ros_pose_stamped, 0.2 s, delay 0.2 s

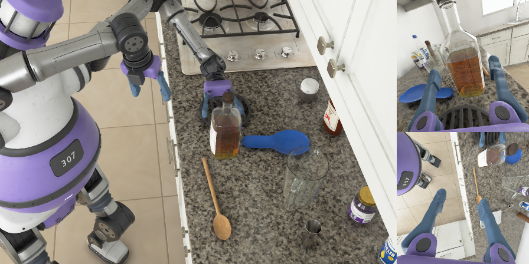R 388 146 1293, 4 22 -97, 93 35 12, 68. L 432 417 1029, 71 -71 0, -71 -71 0, 100. Camera 1017 -504 2171, -39 53 -75, 79 61 2
right_pose: {position: {x: 0.3880, y: 0.1460, z: 1.2927}, orientation: {x: -0.560, y: -0.821, z: -0.105, w: 0.045}}
right_gripper: {position: 0.0680}
left_pose: {position: {x: 0.4324, y: 0.4166, z: 1.0285}, orientation: {x: 0.653, y: -0.271, z: 0.653, w: 0.271}}
left_gripper: {position: 0.1000}

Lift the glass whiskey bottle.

right_pose: {position: {x: 0.3879, y: 0.1458, z: 1.2927}, orientation: {x: -0.560, y: -0.821, z: -0.105, w: 0.046}}
left_pose: {position: {x: 0.4584, y: 0.3891, z: 1.0197}, orientation: {x: 0.655, y: -0.270, z: 0.652, w: 0.270}}
